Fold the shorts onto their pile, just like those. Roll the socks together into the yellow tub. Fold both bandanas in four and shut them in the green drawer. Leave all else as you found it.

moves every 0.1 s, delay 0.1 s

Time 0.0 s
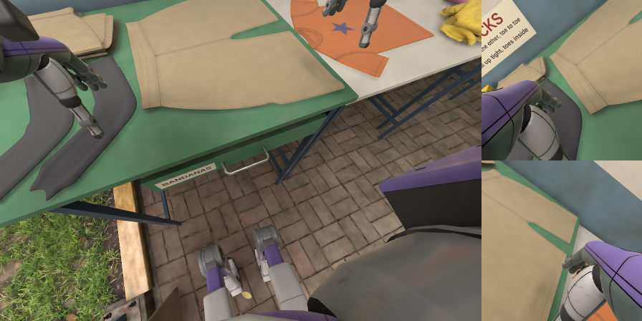C565 R549542343500600500467500594096t515488623i521606624m504606625r487607622e614497271 L434553301500600500533500406096t515512623i521394624m504394625r487393622e382532239 E481565

hold
E510494
E535480
E568461
E600443
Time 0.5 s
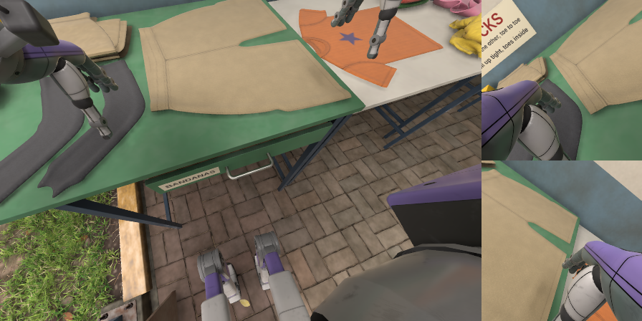C563 R557543338500600500475500597096t515488623i521606624m504606625r487607622e617498261 L439554305500600500525500403096t515512623i521394624m504394625r487393622e383532247 E485563

E620432
E623430
E607439
E575457
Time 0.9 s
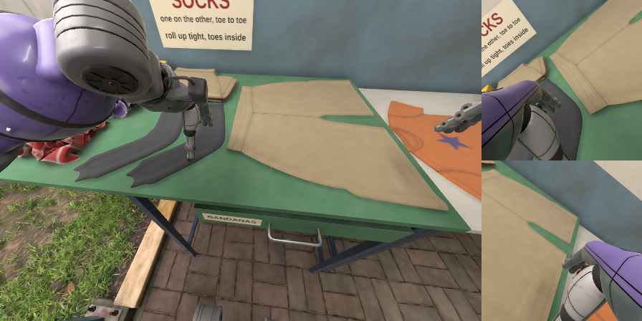C546 R600548292500600500524500597096t515488623i521606624m504606625r487607622e615503195 L481559320500600500476500403096t515512623i521394624m504394625r487393622e404538296 E514547

hold
hold
hold
hold
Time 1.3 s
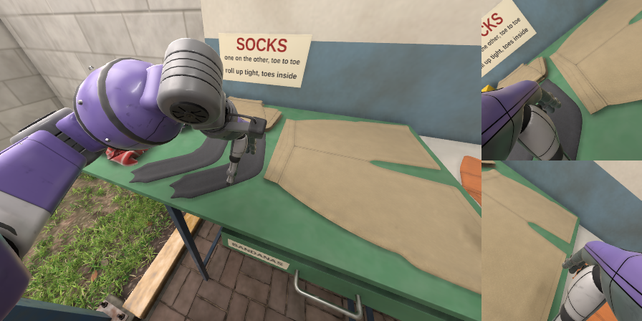C540 R610550269500600500543500590096t515488623i521606624m504606625r487607622e606506172 L499562320500600500457500410096t515512623i521394624m504394625r487393622e418540311 E525540

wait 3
E493499
E474498
E445496
E413495
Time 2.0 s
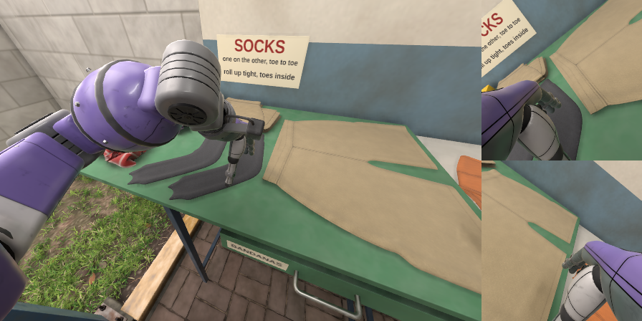C540 R609551272500600500540500592096t515488623i521606624m504606625r487607622e608506175 L496562320500600500460500408096t515512623i521394624m504394625r487393622e416540309 E523540

E385493
E362492
E348490
E345490
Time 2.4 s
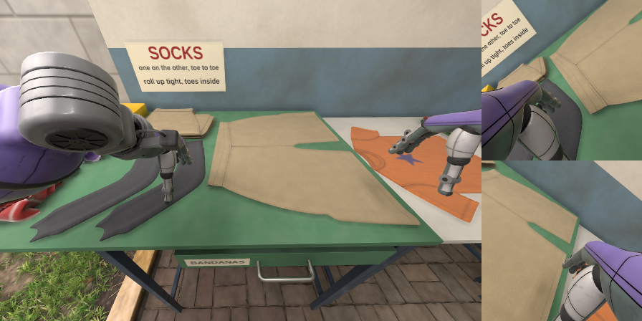C538 R579551315500600500497500600096t515488623i521606624m504606625r487607622e620506227 L457563310500600500503500400096t515512623i521394624m504394625r487393622e389541266 E498538

E351490
E368492
E393493
E425495
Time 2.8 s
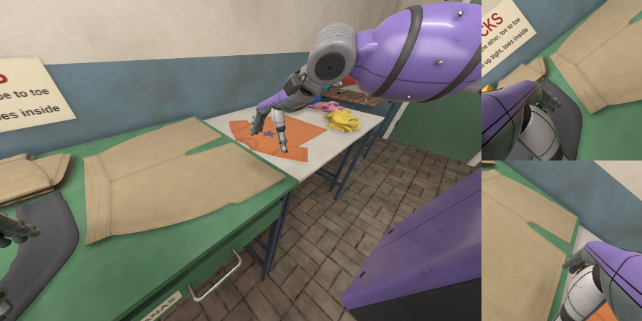C536 R508552347500600500437500577096t515488623i521606624m504606625r487607622e594507301 L414564268500600500563500423096t515512623i521394624m504394625r487393622e388542192 E460536

E458497
hold
hold
hold
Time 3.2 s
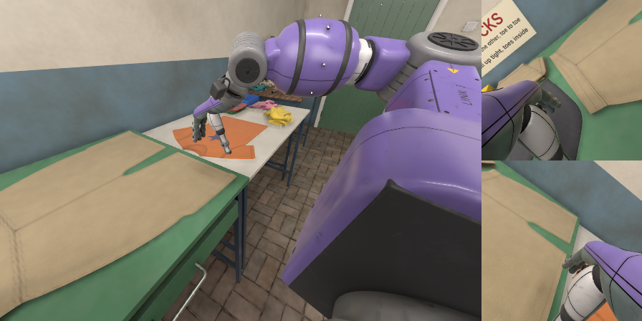C535 R477553345500600500419500559096t515488623i521606624m504606625r487607622e572508324 L407564245500600500581500441096t515512623i521394624m504394625r487393622e400542165 E445535

hold
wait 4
R500501500e500498500 L500501500e501498499
Re500496501 Le502497498
Re500494501 Le503496497
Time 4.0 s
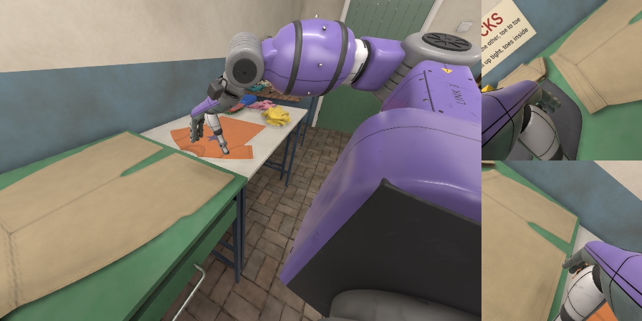C535 R476553345500600500419500558096t515488623i521606624m504606625r487607622e572508324 L407564245500600500581500442096t515512623i521394624m504394625r487393622e401542164 E445535

Re500494501 Le503495497
Re500493501 Le503494496
Re500491501 Le503493496
Re500490501 Le504492495
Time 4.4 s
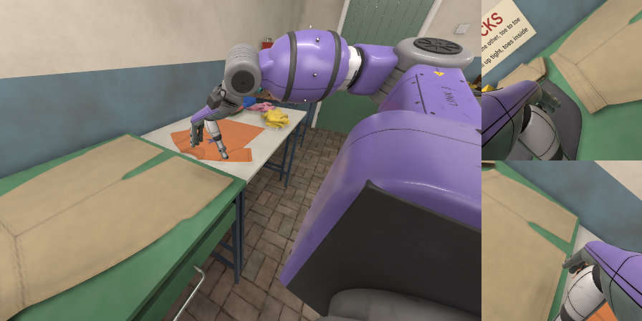C535 R476557346500600500419500558096t515488623i521606624m504606625r487607622e571509325 L406569245500600500581500442096t515512623i521394624m504394625r487393622e401544163 E445535

R500501500e500489502 L500501500e504491495
Re499488502 Le505490495
Re499487502 Le505490495
Re499486502 Le505489495
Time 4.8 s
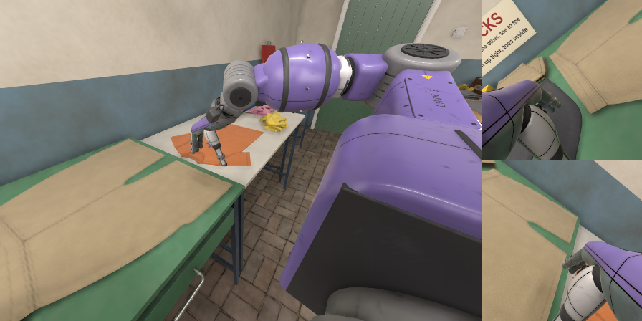C535 R474564347500600500419500558096t515488623i521606624m504606625r487607622e569511327 L404576246500600500581500442096t515512623i521394624m504394625r487393622e402547162 E445535

Re498485502 Le505488495
Re498485502 Le505488495
R500501500e498485502 Le505488495
Re497484502 Le505487496
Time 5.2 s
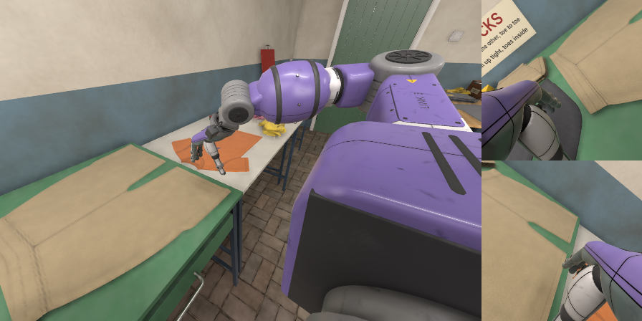C535 R473573348500600500419500558096t515488623i521606624m504606625r487607622e567513328 L403584247500600500581500442096t515512623i521394624m504394625r487393622e402551161 E445535

Re497484502 Le505488496
Re496483502 Le505488497
Re495482502 Le505487497
Re495482502 Le505488497
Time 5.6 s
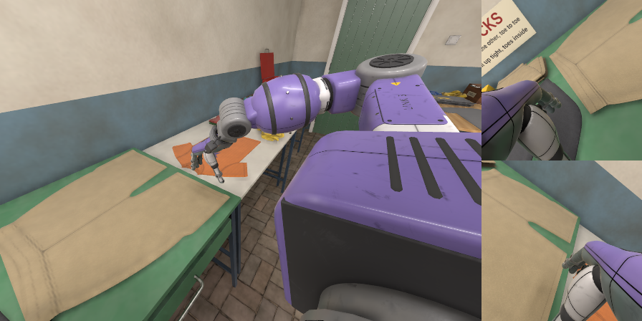C535 R471582349500600500419500558096t515488623i521606624m504606625r487607622e564515330 L401593248500600499581500442096t515512623i521394624m504394625r487393622e403554161 E445535

Re494482502 Le505488497
Re494482502 Le505488498
Re493483502 Le505487498
Re493482502 Le506487498
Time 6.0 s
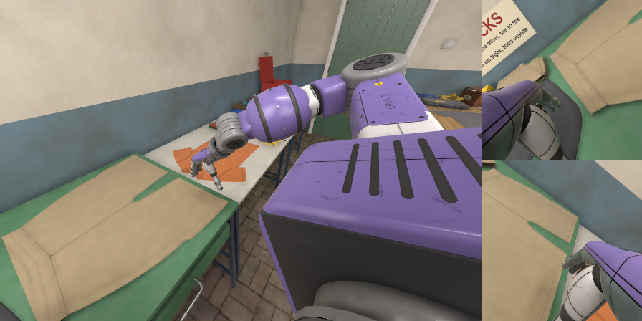C535 R469590350500600500419500558096t515488623i521606624m504606625r487607622e560515333 L400602250500600500581500442096t515512623i521394624m504394625r487393622e403557161 E445535

Re491481502 Le506485498
Re491481502 Le506485499
Re491482502 Le507485499
R500499500e491483502 Le507485500
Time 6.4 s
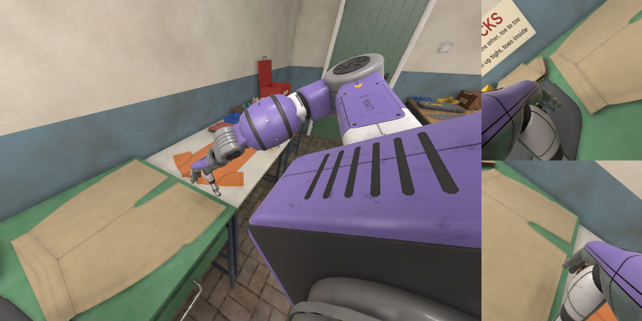C535 R467600352500600500419500558096t515488623i521606624m504606625r487607622e553516335 L397611251500600499581500442096t515512623i521394624m504394625r487393622e403560162 E445535

Re493487501 L500499500e505487500
R500499500e495491500 Le504491500
Re497493500 Le504493500
L500498500
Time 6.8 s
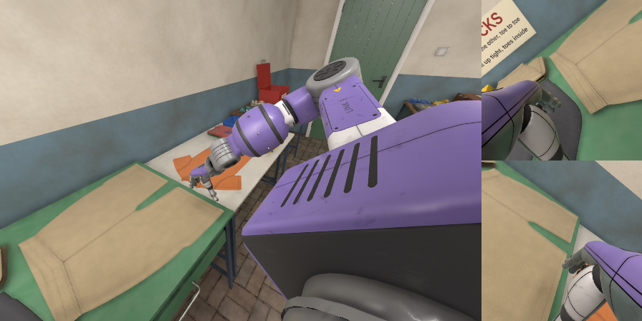C535 R464608354500600500419500558096t515488623i521606624m504606625r487607622e547518338 L394619253500600500581499442096t515512623i521394624m504394625r487393622e403562164 E445535

Re498496500 Le502495500
R500499500
hold
R501500500
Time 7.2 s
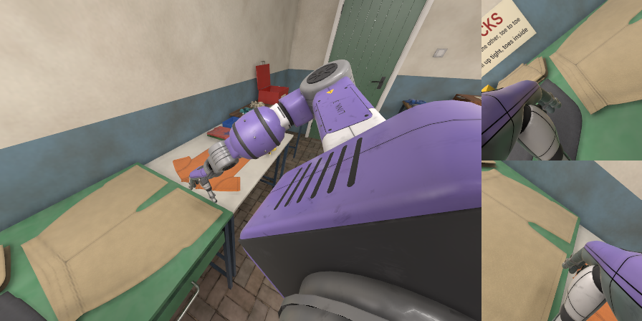C535 R463610355500600500419500558096t515488623i521606624m504606625r487607622e544519339 L393621254500600500581500442096t515512623i521394624m504394625r487393622e402563165 E445535

hold
R500499500
hold
E504501
E521504
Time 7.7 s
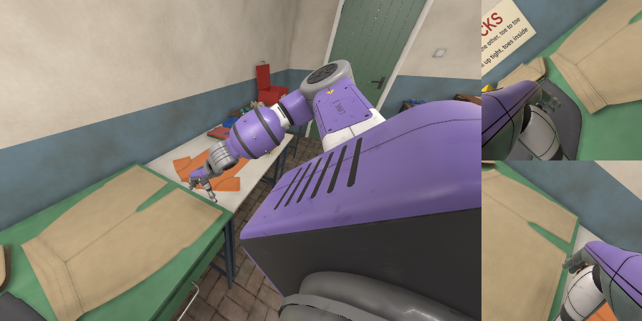C535 R463610355500600500419500558096t515488623i521606624m504606625r487607622e545519339 L393621254500600500581500442096t515512623i521394624m504394625r487393622e402563165 E445535

E548508
E580513
E609518
E634522
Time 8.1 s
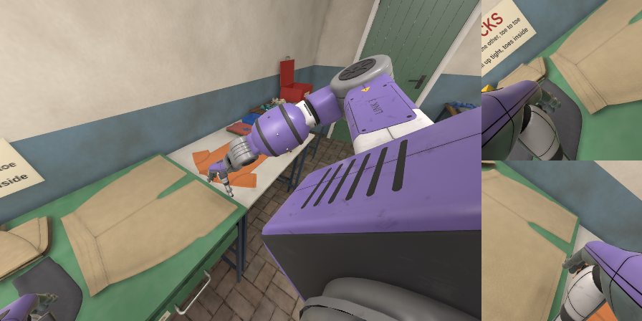C536 R485609359500600500430500571096t515488623i521606624m504606625r487607622e563518330 L399620272500600500570500429096t515512623i521394624m504394625r487393622e393563182 E455537

E650524
E654525
E649524
E635522
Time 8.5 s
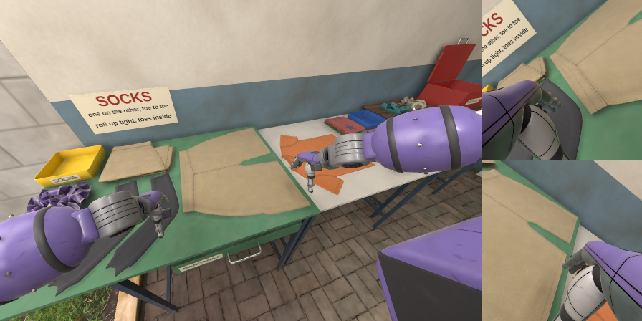C542 R563607343500600500483500599096t515488623i521606624m504606625r487607622e610516274 L443618321500600500517500401096t515512623i521394624m504394625r487393622e387560251 E490542

E613518
E584514
E549508
hold
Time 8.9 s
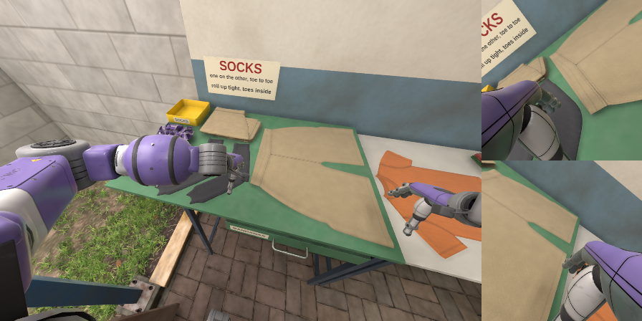C547 R612605295500600500535500594096t515488623i521606624m504606625r487607622e618514212 L497616337500600500465500406096t515512623i521394624m504394625r487393622e413558305 E520547

hold
hold
hold
hold
